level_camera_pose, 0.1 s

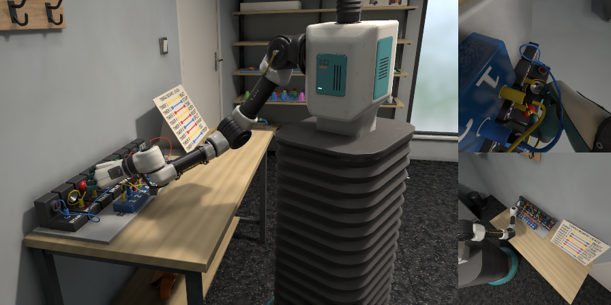R -460 499 1101, -74 42 52, -58 -2 -81, 12, tips 18 28 106, 17 66 108, 6 43 74, -10 40 66, -21 39 59. Base. Camera 1307, -1 34 94, 100 3 0
R385625525426542552442498419012t500500500i500500500m500500500r500500500l500500500 B500500500

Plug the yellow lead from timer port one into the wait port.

R386623525426542552442498419012t500499500m500500501
